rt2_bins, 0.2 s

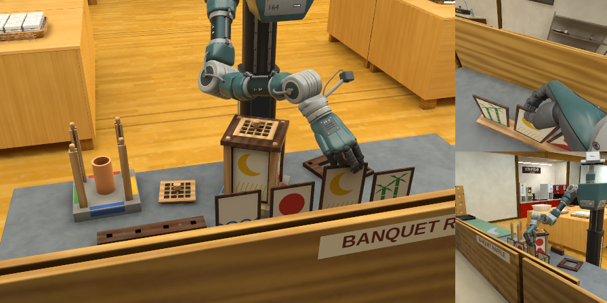R 687 -1 204, 9 44 -89, 100 -2 9, 0, tips 16 38 124, 24 53 125, 7 52 125, -10 41 57, -21 41 51. Base. Camera 1522 -503 800, -83 20 -51, 23 97 0

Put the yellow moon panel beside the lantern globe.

0 128 128 140 128 128 128 254 128 128 128 128 128 128 128 128 128 128 128 128 128 128 128 128 128 128
